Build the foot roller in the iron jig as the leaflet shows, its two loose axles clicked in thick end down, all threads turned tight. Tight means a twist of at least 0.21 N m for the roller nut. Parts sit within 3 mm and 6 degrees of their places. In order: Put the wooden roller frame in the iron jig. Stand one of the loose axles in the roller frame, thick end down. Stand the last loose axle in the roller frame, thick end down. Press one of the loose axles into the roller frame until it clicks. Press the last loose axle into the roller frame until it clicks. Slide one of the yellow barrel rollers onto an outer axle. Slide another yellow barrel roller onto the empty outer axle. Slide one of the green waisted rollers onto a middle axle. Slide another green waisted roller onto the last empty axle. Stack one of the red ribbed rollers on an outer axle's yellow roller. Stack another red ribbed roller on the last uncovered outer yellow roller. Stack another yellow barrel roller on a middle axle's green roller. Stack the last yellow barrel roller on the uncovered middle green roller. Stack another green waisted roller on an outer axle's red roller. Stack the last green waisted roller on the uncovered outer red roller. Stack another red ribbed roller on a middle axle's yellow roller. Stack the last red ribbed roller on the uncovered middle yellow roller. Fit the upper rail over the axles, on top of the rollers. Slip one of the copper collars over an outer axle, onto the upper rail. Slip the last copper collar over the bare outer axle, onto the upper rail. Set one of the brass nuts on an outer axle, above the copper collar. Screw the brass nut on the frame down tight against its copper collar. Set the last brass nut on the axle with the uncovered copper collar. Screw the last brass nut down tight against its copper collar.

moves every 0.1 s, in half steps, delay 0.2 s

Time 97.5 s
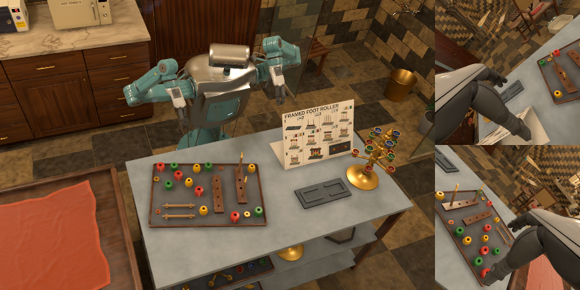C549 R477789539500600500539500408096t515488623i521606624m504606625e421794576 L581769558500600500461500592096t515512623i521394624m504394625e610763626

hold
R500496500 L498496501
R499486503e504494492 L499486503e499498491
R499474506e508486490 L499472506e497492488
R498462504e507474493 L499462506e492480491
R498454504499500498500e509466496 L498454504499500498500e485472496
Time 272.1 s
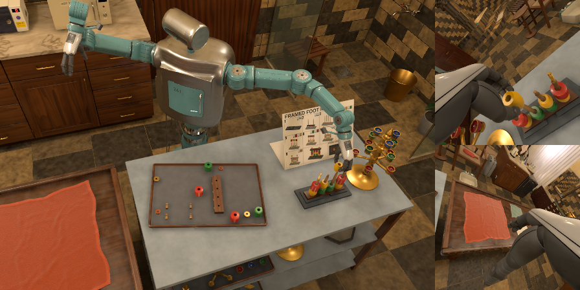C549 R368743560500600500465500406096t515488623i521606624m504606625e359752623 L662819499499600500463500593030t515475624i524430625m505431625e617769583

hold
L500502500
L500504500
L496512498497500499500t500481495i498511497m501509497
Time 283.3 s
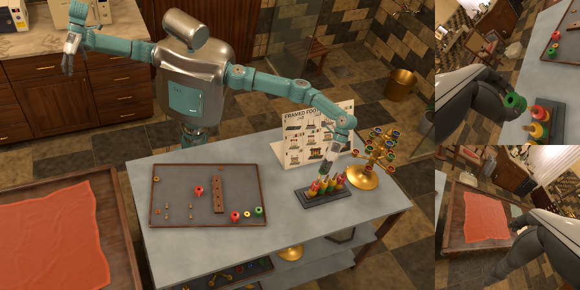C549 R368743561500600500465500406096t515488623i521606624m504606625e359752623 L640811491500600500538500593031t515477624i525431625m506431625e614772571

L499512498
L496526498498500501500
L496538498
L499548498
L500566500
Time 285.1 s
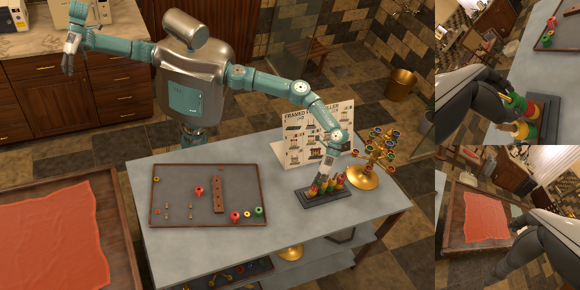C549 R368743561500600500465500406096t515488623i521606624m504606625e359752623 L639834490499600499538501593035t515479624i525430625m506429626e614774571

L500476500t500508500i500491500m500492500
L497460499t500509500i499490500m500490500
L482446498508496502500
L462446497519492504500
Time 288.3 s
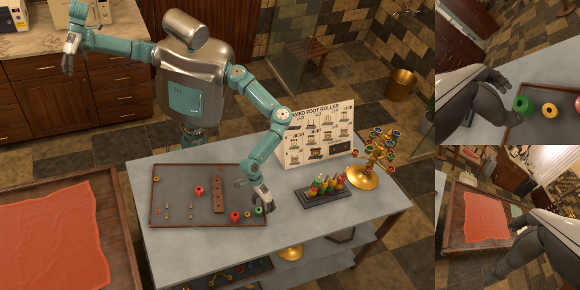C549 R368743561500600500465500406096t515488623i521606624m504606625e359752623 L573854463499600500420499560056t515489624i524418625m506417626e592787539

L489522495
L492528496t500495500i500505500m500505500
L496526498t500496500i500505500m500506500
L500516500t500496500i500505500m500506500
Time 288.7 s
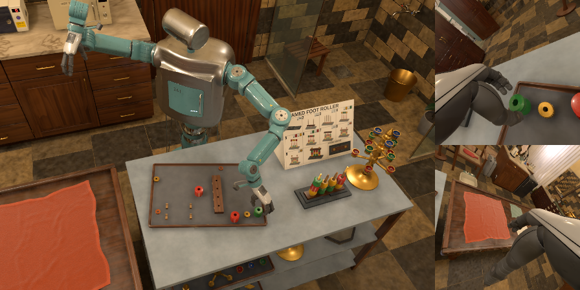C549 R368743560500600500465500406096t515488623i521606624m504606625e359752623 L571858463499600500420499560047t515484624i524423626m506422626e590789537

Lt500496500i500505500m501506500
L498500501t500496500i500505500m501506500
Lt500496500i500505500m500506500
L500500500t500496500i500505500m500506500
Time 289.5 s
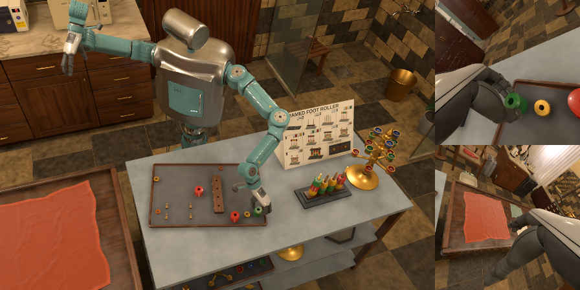C549 R368743561500600500465500406096t515488623i521606624m504606625e359752623 L571860463499600500420499560034t515481625i524432626m507431625e590790537

Lt501485497i499506499m500507498
L500496500
L503480501
L510458501t501486497i499507498m499508497
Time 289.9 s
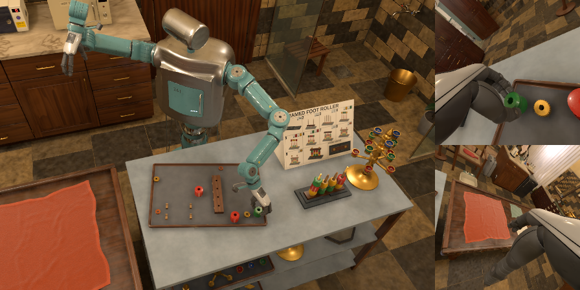C549 R368743561500600500465500406096t515488623i521606624m504606625e359752623 L571859463499600500420499560032t516478624i524431625m507431625e590790537

L538436506
L567422510t501485497
L588418513m500508498
L597420515
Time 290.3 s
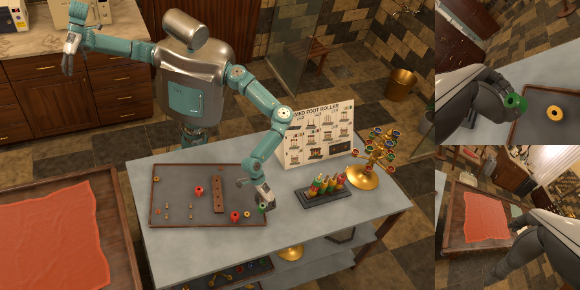C549 R368743560500600500465500406096t515488623i521606624m504606625e359752623 L579847464499600500420500560032t516478624i524432625m506432625e596785542

L599422515
L599424515
L602426516t501483496i499508498
L603428518
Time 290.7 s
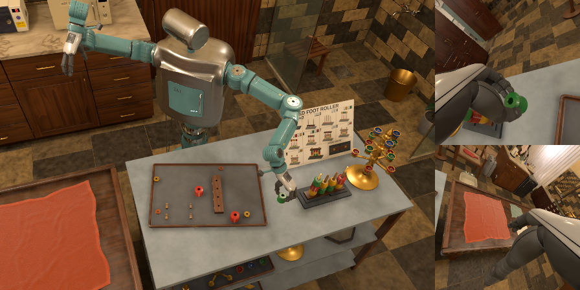C549 R368743561500600500465500406096t515488623i521606624m504606625e359752623 L600830467499600500420499560032t516478624i524432625m506432626e605778552

L603434525
L606440533m500509497
L610452542t501482496
L612462548t501481496i499509498m500510497
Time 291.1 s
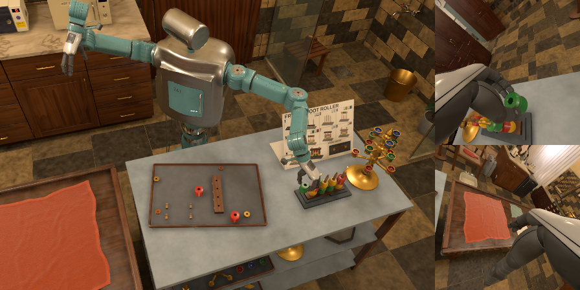C549 R368743561500600500465500406096t515488623i521606624m504606625e359752623 L622816472499600500420499560032t515478624i524432625m506432626e610774560

L610474554t501480495
L608484560499500498500e518498545
L608492568e518504545
L607498570
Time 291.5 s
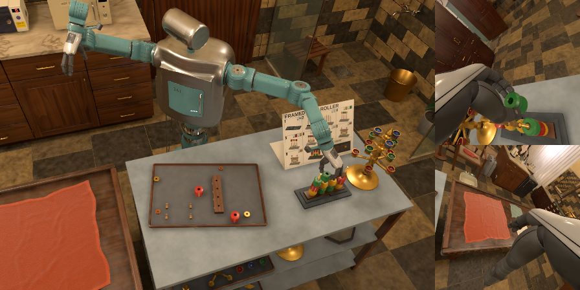C549 R368743561500600500465500406096t515488623i521606624m504606625e359753622 L646810484499600500420500560031t515478624i524432625m507432626e614772570

L604500570
L598502567
L571506549
L543512529
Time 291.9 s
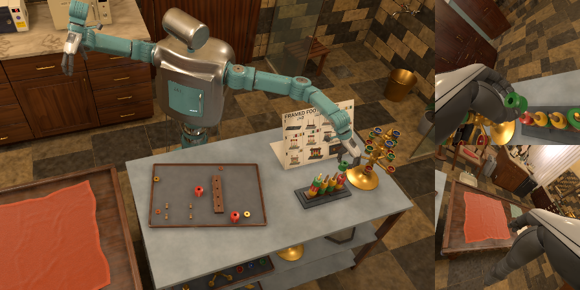C549 R368743561500600500465500406096t515488623i521606624m504606625e359752623 L669809499499600500420500560031t515478624i524432625m507431626e616773578

L521510513
hold
hold
hold
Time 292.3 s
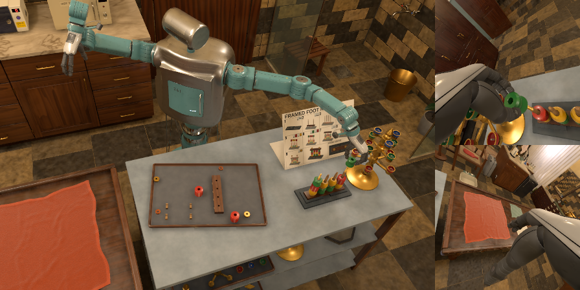C549 R368743561500600500465500406096t515488623i521606624m504606625e359752623 L675811503500600499420500560031t515478624i524432625m507431626e616773578

hold
hold
L497500499
hold
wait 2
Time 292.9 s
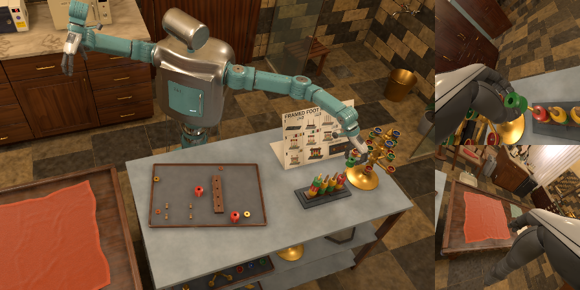C549 R368743561500600500465500406096t515488623i521606624m504606625e359752623 L674811502500600500420500560031t515478624i524432625m507431626e617773579

L496514498503500498500
L494526494506500494500
L494536494
L497546499502500499500
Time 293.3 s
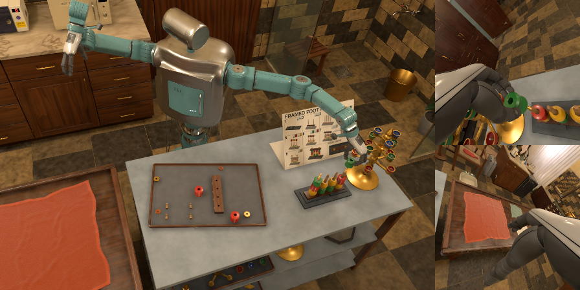C549 R368743561500600500465500406096t515488623i521606624m504606625e359752623 L674814502502600502420500560031t515478624i524432625m507431626e617773579

L500566500
L500578500
L500570500
L500550500
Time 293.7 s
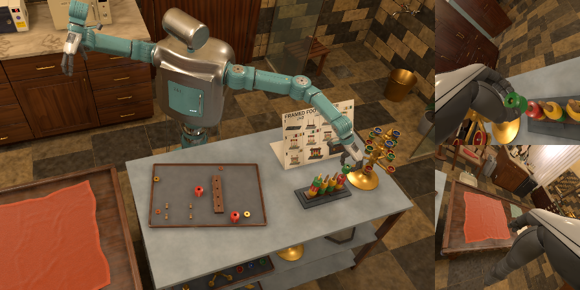C549 R368743561500600500465500406096t515488623i521606624m504606625e359752623 L673827502503600503420500560031t515478624i524432625m507431626e617774579

L500524500
L500508500
hold
hold
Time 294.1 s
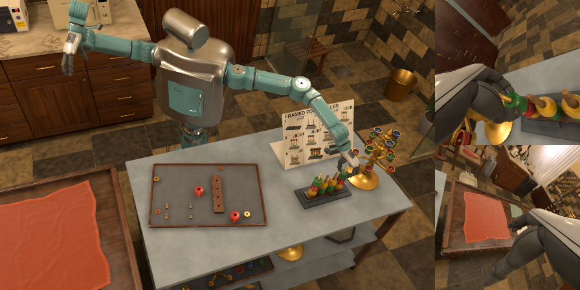C549 R368743561500600500465500406096t515488623i521606624m504606625e359752623 L673834502502600502420501560031t515478624i524432625m507431626e616774578

L500500500t502485497i499507498m500508497
Lt501495499i500502499m500503499
L499500498t500501500i500499500m500499500
Li500499500
L500496500t499502500i500498500m500498500
L500492500t500502500i500497500m500498500
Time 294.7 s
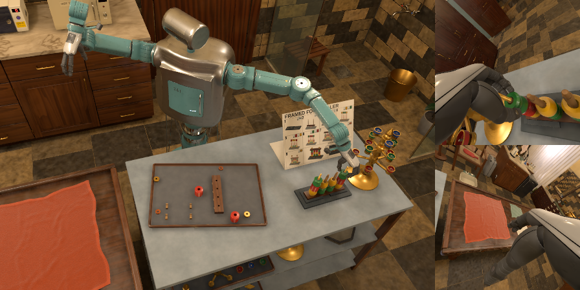C549 R368743561500600500465500406096t515488623i521606624m504606625e359752623 L673834502502600502420500560035t516480624i524430625m507430626e616774578

L500476500t500505500i500493500m500493500
L497456499t500510500i500489500m500488500
L484434494500504500500t500507500
L462424487500510500500
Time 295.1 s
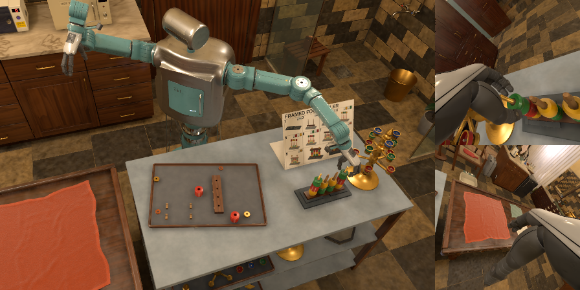C549 R368743561500600500465500406096t515488623i521606624m504606625e359752623 L673827502502600502420500561050t515486625i524422625m507421626e617774579

L426446472500520500500m500498499e504500514
L398480460500528500500
L386498456500532500500
L385502457501532502500
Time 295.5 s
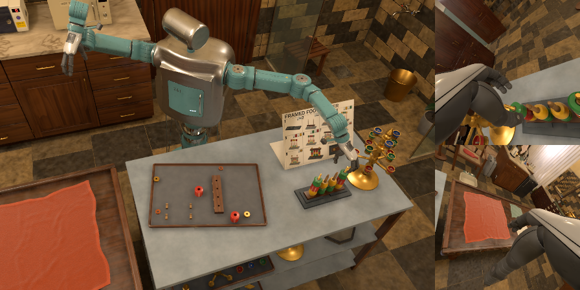C549 R368743561500600500465500406096t515488623i521606624m504606625e359752623 L659818496503600502429501571056t515489624i524418625m507417625e617773582

L382500456499532503500
L381500455499532503500
L382502456499530503500
L382504461499528503500
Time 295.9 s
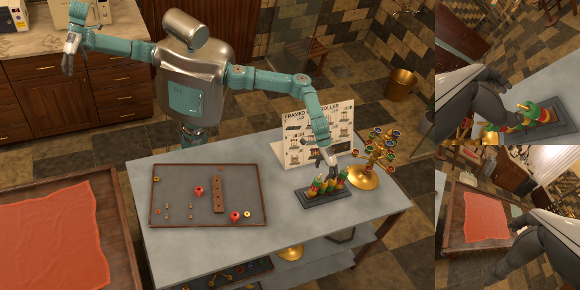C549 R368743561500600500465500406096t515488623i521606624m504606625e359752623 L633818487503600501448501585056t515489624i524418625m507417625e617773580

L381506466498526501500
L381510469500524500500
L380514475501520502500
L378516480499516503500
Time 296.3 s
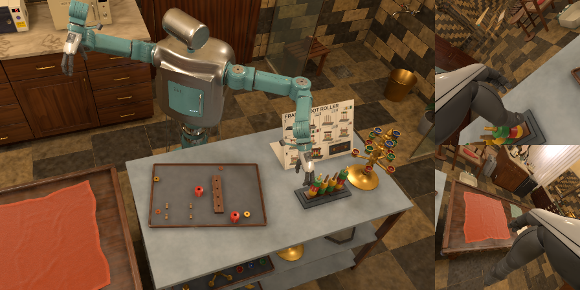C549 R368743561500600500465500406096t515488623i521606624m504606625e359752623 L608819479503600500466501594056t515489624i524418625m507417625e615773573

L379520487499514503500
L379522492501510502500
L378528497501506502500
L379530502
